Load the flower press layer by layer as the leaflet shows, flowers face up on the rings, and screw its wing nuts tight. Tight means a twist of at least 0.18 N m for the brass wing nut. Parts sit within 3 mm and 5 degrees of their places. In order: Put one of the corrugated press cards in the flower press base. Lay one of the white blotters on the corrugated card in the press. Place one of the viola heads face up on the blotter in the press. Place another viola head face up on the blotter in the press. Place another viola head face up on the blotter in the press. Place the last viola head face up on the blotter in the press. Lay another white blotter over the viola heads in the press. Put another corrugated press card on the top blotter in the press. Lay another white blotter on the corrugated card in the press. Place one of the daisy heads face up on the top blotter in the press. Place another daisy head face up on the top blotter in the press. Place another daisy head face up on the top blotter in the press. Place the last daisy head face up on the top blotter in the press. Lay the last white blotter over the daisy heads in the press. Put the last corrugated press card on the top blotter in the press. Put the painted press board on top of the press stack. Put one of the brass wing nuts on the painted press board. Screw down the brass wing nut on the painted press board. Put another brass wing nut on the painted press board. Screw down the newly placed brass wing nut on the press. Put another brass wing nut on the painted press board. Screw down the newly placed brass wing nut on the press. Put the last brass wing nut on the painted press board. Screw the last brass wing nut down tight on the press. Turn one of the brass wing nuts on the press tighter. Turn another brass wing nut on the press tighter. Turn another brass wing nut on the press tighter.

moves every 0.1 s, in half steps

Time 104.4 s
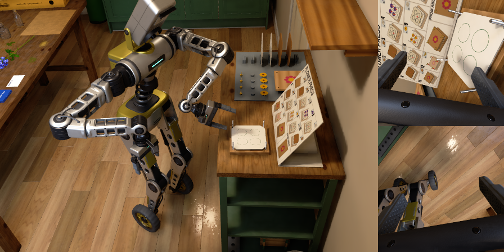C542 R433788511500600500440500420110e361725508 L526781565592539491462592504099e521721609

B500500488
B500500479
B500500471
B500500464
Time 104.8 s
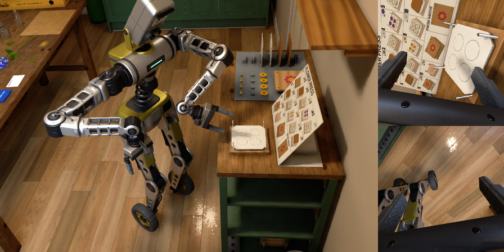C542 R425788510500600500435500424110e355725512 L522781558591539484462592506099e520721604

R497500500 L498500499 B500500457
B500500449
B500500443
B500500437
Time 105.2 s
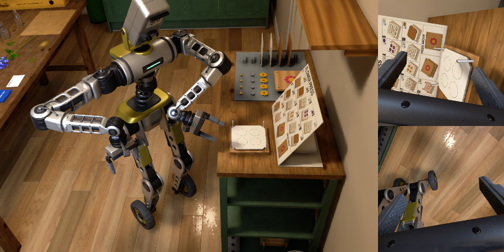C542 R407788512500600500423500436110e339725524 L510781543587539470464592512099e516721590

B500500432
B500500427
L498500499 B500500423
B500500421
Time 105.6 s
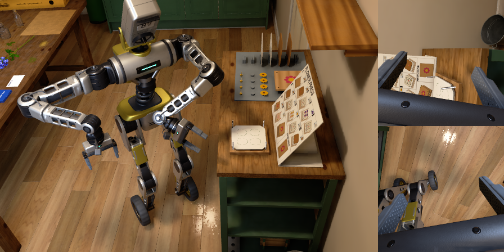C542 R382788518500600500411500454110e319725545 L490781525578538451467592520099e506721570

B500500419
B500500418
B500500417
R499500502 B500500418
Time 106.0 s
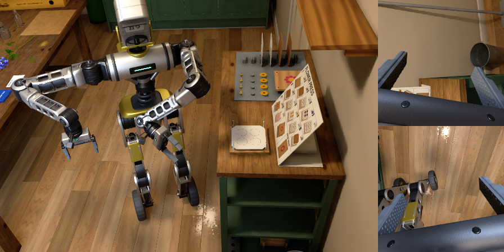C542 R360788530500600500403500475110e303725573 L467781514566539436472592527099e491721552

B500500419
R500500500 B500500421
B500500424
B500500429
